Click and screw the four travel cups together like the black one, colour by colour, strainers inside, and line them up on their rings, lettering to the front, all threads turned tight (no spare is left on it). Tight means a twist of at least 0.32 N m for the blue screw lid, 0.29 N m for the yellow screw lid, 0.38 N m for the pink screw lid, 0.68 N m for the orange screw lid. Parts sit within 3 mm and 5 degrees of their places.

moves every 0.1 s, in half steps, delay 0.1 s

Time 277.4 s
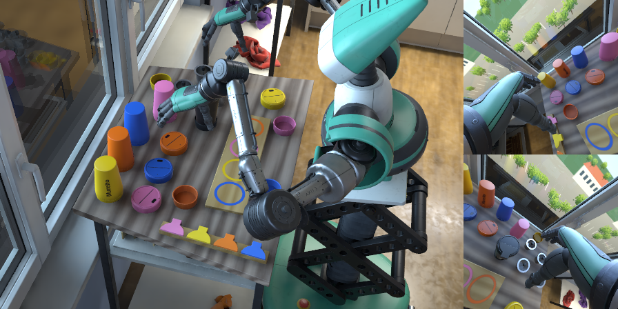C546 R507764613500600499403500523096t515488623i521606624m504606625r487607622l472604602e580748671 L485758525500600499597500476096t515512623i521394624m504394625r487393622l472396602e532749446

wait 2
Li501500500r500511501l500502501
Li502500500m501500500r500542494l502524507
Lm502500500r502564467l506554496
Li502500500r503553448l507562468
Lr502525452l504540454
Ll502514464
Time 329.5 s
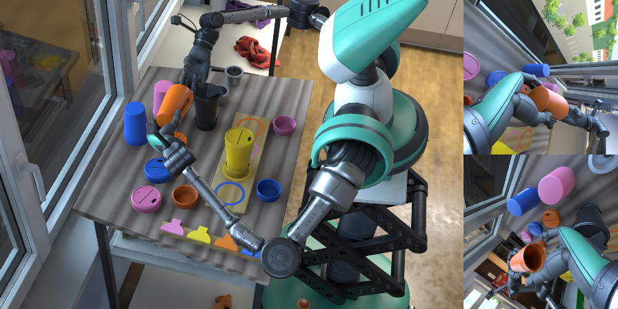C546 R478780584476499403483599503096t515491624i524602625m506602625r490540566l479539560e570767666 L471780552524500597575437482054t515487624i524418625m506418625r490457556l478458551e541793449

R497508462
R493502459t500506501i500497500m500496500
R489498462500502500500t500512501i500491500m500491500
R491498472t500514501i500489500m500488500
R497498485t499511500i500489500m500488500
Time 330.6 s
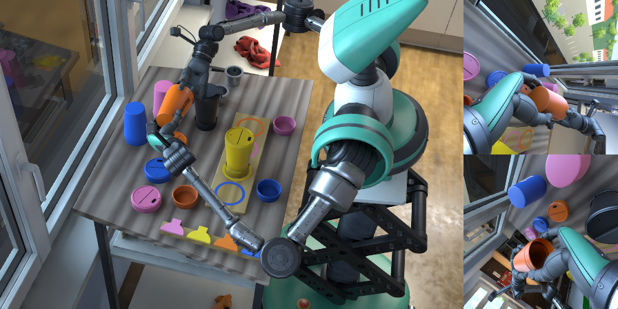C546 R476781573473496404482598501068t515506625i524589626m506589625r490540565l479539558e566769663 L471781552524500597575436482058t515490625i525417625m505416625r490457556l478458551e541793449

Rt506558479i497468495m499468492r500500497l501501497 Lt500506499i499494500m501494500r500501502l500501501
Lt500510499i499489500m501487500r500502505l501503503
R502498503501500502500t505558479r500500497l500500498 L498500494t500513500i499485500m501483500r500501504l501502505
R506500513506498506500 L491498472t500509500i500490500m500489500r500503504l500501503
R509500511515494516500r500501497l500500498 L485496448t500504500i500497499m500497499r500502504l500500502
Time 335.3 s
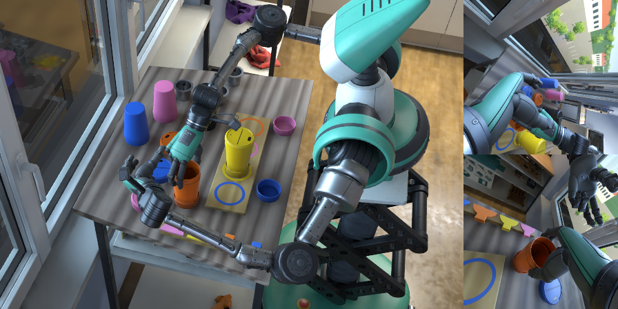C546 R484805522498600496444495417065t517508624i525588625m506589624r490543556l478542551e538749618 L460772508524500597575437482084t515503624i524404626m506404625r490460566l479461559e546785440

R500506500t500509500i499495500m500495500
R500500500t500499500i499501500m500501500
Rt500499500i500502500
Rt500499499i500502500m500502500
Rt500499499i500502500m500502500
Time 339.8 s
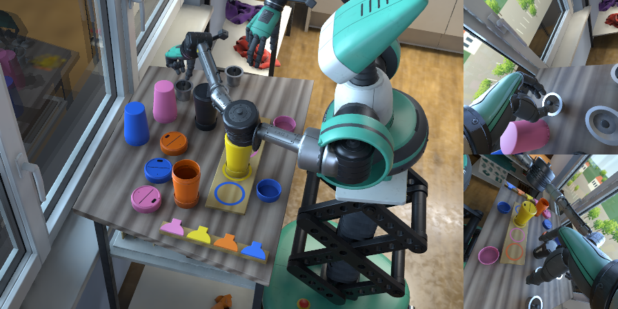C546 R536770612499600498444498417088t515494624i523595627m506599625r490540566l479539559e613752678 L477807632500600500557500418023t515472624i524434626m506434626r490460566l479461559e519765533

L498548501t500496500i500506500m500505500e499504498
L497540499t500496500i500506500m500506500e499502498
L499524498t500496501i500506500m500506500e499500498
Lt500496501i500506500m500506500
Lt500496500i500506500m500506500
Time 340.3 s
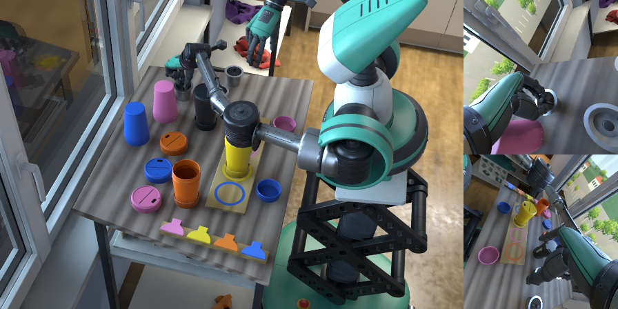C546 R536770612499600498444498417088t515494624i523595627m506599625r490540566l479539559e613753678 L477816632500600499557500418012t515468625i524441626m506441626r490460566l479461559e519766532

Lt500494499i500507499m500506499
Lt500498499i500502499m500506499
Lt500493498i499503498m500502498
Lt501488496i498505498m500502498r500500497l500500498
Lt501486496i498506498m500503498l501500497
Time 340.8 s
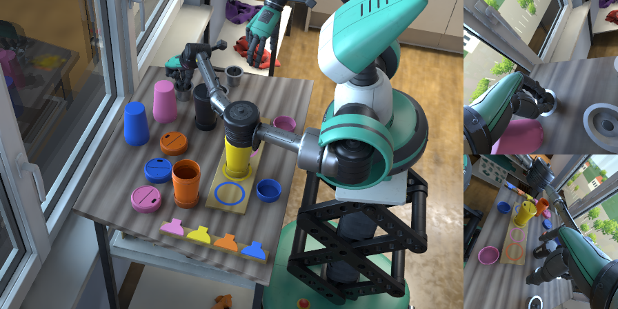C546 R536770612499600498444498417088t515494624i523595627m506599625r490540566l479539559e613753678 L477816632500600499557500418005t515466625i524445625m506446625r490460566l479461559e519766532

L500496500t501490497i499505498m500503498r500500497
L501478497i499506498m500504498r500500497l501499497
L501456490r500500497
L501432473t501490497l500500498
L502416456i498506498r500500497l500500498e474454450
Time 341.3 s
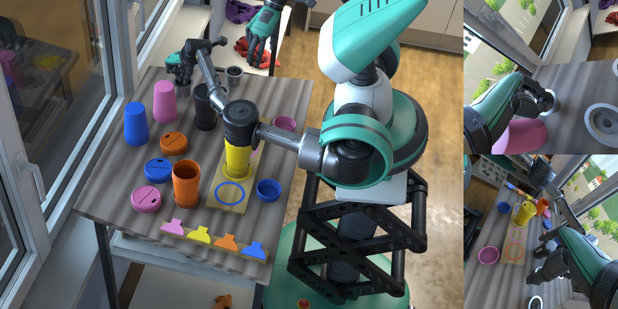C546 R536770612499600498444498417088t515494624i523595627m506599625r490540566l479539559e613753678 L477810631500600499557500418003t515464624i525445626m506445625r490460561l479460555e518764531

L503406446m500505498l500500498e475448443
L503404443t502489497i498507498r500499497l500499498e479452442
L504408440t502488496i498508497m499506497l500499498e483460442
L503410436e487462444
L503422424r499499499l500499499e489470431
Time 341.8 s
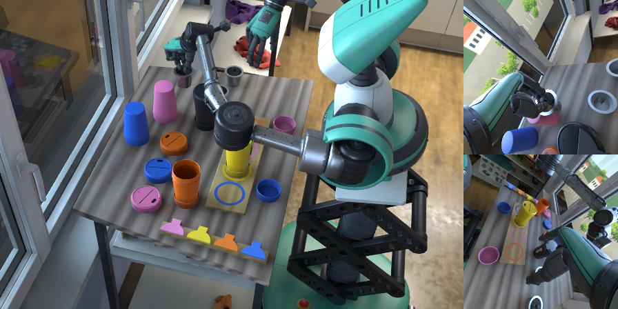C546 R536770612499600498444498417088t515494624i523595627m506599625r490540566l479539559e613753678 L478787617499600500557500418003t515464624i525445626m506446625r490459558l479459552e513753517

L504440411e490480418
L506466399e491494406
R496500498t500497500i500507498m500504500 L506482391m500504498r500499499e497502397
R481506489500496500500t500495499i500509497m500505500 L506496389e503510395
R461510477500492500500 L505500390e510512398
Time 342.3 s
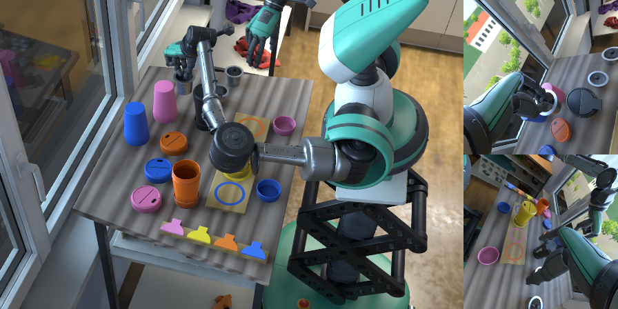C546 R535770611499600498444497417092t515492624i523597627m506601625r490540566l479539559e613752678 L480776592499600500557500418002t515463624i525445626m505446624r490458557l478458551e511749494

R437516465500488500500i501506498e424480497 L505502390e518512400
R418522455501486502500e404476488 L503502388e527510399
R408524450501484502500e393476479 L505500387
R408528447500482500500 L506502389
R407526448501482502500 L506500389
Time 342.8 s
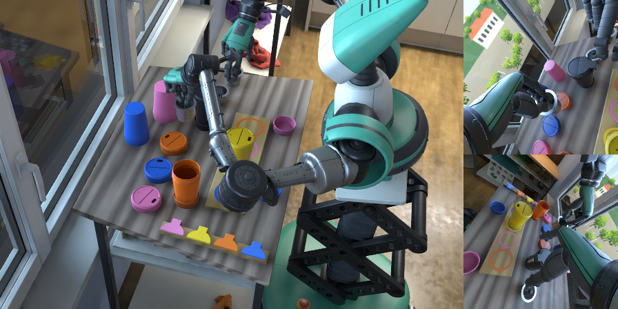C546 R517776601500600498455498411096t515489623i524600626m506604625r490540566l479539559e593748676 L482776564499600500557500418002t515463624i525445626m505446624r490458556l478458551e517752468

R408524450501482502500 L506500389
R408524450501484502500 L506500389i497509496r500499499
R407526448501484502500 L506500389
R407526448501482502500e411502434 L506504391
R407526448501482502500 L505510401
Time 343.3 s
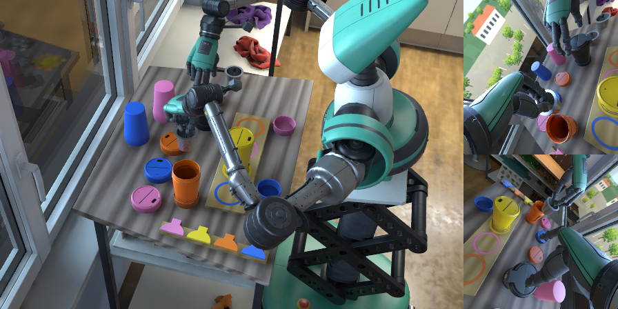C546 R493783587500600499469499405096t515489623i524600626m506604625r490540566l479539559e566748663 L484776535500600500557500418003t515464624i524445625m505446624r490457556l478458551e532755446

R411532451499484503500 L504524433
R417546454499484503500 L503534467
R436568468501488502500 L501526490
R457588478501492502500e469538456 L499510498
R477600491e487542480
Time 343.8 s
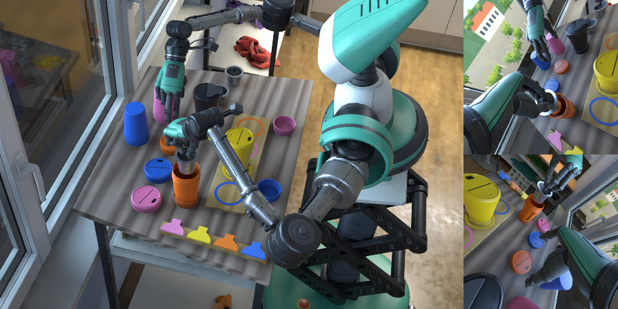C546 R473796575501600500482500402096t515489623i524601626m506604625r490540566l479539559e547753643 L484782523500600500557500418003t515464624i524445625m505446624r490457556l478458551e543757436

R493598497e497544495
R501580502e501536502 Lm501503499
R503558501
R500528500
hold
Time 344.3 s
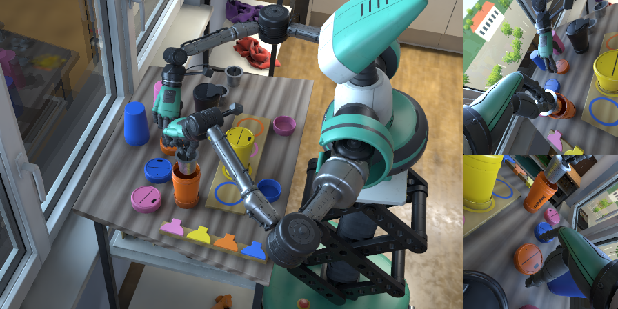C546 R471816574500600500483500401096t515489623i524601626m506604625r490540566l479539559e545762640 L484782523500600499557499418003t515464624i524445625m506446625r490457556l478458551e543757436

R500498500
hold
L500502500
L502514499505498504500
R500502500 L501532497510498508500
R502520499 L501552497509500506500
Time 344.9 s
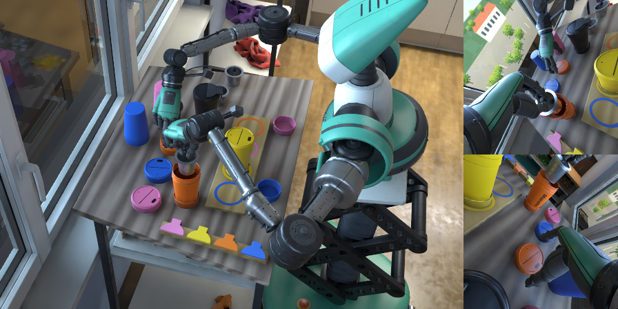C546 R471817575499600500483500401096t515489623i524601626m506604625r490540566l479539559e545763640 L484784523498600502558502418003t515464624i524445625m506446625r490457556l478458551e544758436

R502540499499500498500t500507501i500501499m500497500 L501568497
R502550499t500513501i500495499m500491500 L500564500
R500544500t500516501i500492499m500488500 L500548500
R500528500t500513500i500493499m500488500 L500536500
Rt499501500i500501500m500488500 L502528499t501491498i498507498
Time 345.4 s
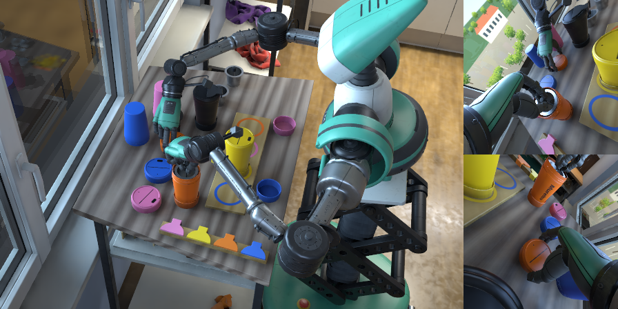C546 R471826574500600499483499401079t516501624i524595625m506595625r490540566l479539559e545768639 L484799523497600504557505418003t515464624i524445625m506446625r490457556l478458551e549760433

Rt500523500i499491502m500490500r500500499l500500499 L500516500t500497499i499502499m500501499
R501504502t502546493i498478501m500480498r500500497l500500497 L500506500t500501500i500499500m500499500
Rt505564482i498469499m500472495 Lt500501500m500498500
R502498499i498470498m500471494r500500497 L500500500t500502500i500499500m500498500
R503480493500502500500t505561481i498469498m500469494r500500497l501501498 Lt500502500i500498500m500497500
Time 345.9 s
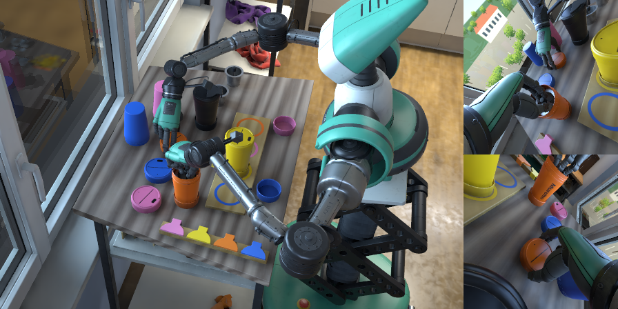C546 R471827574500600499483499401075t515504625i524594626m506594625r490540563l479539557e545768639 L484802523497600504558506418007t515465624i524443626m506444625r490457556l478458551e549761433

R504456483500504500500l501501498e502472506 L500496500t500504500i500496500m500496500
R508434461500512500500i497468498r500500497l501501498e499456506 L501474502
R513422436500520500500r500500497l500500498e497450499 L502452496t500501500i500497500m500497500r500501502l500501501
R516418423500524500500e495446492 L510440467m500498500r500502504
R519416419500524500500t504557483i497470498m500471494r500501497l500500498e495442484 L517442434l501502505
